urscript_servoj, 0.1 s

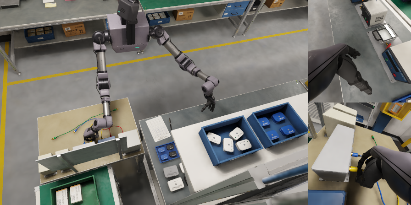R joints 42 5 37 -31 -76 114, 628 -423 42, 26 3 -97, -26 -96 -10, 0, tips 15 38 108, 21 52 109, 5 45 63, -12 43 55, -28 40 51. L joints 45 37 61 -162 89 -92, 644 511 225, 43 -35 -83, 9 -90 43, 96, tips 15 12 123, 26 -106 124, 5 -106 125, -16 -106 122, -40 -102 103. Torso joints 484. Base. Camera 1245 -207 1561, -48 20 -85, 25 96 9
servoj([0.7308, 0.0810, 0.6464, -0.5437, -1.3235, 1.9947]) # right
rq_move(255) # right
set_thumb([0.015, 0.038, 0.108]) # right
set_index([0.021, 0.052, 0.109]) # right
set_middle([0.005, 0.045, 0.063]) # right
set_ring([-0.012, 0.043, 0.055]) # right
set_little([-0.028, 0.040, 0.051]) # right
servoj([0.7854, 0.6521, 1.0676, -2.8270, 1.5582, -1.6028]) # left
rq_move(0) # left
set_thumb([0.015, 0.012, 0.123]) # left
set_index([0.026, -0.106, 0.124]) # left
set_middle([0.005, -0.106, 0.125]) # left
set_ring([-0.016, -0.106, 0.122]) # left
set_little([-0.040, -0.102, 0.103]) # left
set_torso([0.484])
set_base([0.000, 0.000, 0.0000])

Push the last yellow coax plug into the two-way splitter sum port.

servoj([0.7267, 0.0814, 0.6527, -0.5436, -1.3240, 1.9929]) # right
set_thumb([0.016, 0.033, 0.107]) # right
set_index([0.022, 0.059, 0.108]) # right
set_middle([0.005, 0.044, 0.071]) # right
set_ring([-0.012, 0.041, 0.062]) # right
set_little([-0.027, 0.038, 0.056]) # right
set_index([0.026, -0.105, 0.124]) # left
set_base([0.000, 0.000, 0.0004])
